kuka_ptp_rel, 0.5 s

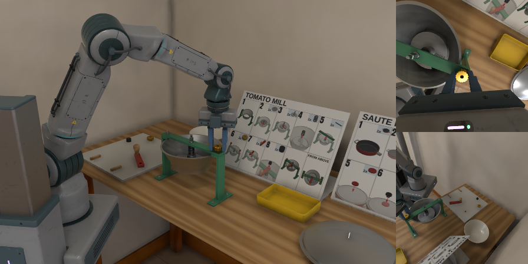R joints -72 -25 -126 103 -23 63 141, 248 -433 184, 1 -1 -100, -12 -99 1, 29. Torso joints 430. Camera -849 -505 656, 93 11 -36, 12 -99 0

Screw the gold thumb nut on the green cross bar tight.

PTP_REL {A1 1.36, A2 -1.00, A3 2.22, A4 -0.13, A5 -1.33, A6 0.44, A7 -7.17}
GRIP(43.9)
